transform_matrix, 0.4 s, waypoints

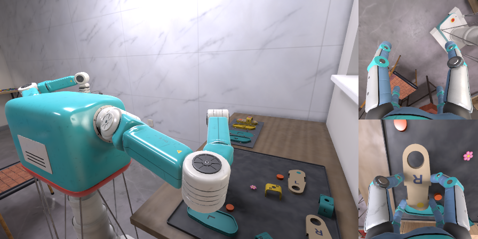R 227 -513 82, 0 0 -100, -67 -74 0, 70, tips 0 -43 123, 38 0 123, 0 41 123, -43 0 123. L 339 376 188, 0 0 -100, 0 -100 0, 126, tips 0 73 123, 73 0 123, 0 -73 123, -73 0 123. Base. Camera -350 -711 509, 81 49 -33, 50 -86 -5
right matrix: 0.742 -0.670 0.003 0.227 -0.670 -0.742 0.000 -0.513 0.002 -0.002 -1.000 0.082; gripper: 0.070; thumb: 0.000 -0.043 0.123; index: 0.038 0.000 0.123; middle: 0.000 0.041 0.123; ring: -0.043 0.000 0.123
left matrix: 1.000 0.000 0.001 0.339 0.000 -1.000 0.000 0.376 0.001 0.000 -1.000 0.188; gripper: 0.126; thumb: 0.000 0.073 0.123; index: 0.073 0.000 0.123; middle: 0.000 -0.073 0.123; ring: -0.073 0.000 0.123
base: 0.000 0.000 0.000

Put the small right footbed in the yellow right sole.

right matrix: 0.742 -0.670 0.001 0.227 -0.670 -0.742 0.001 -0.513 0.000 -0.001 -1.000 0.082; gripper: 0.056; thumb: 0.000 -0.034 0.121; index: 0.022 0.003 0.119; middle: -0.001 0.025 0.120; ring: -0.026 0.003 0.120
left matrix: 1.000 0.000 -0.001 0.340 0.000 -1.000 0.000 0.376 -0.001 0.000 -1.000 0.187
base: 0.082 0.000 0.000
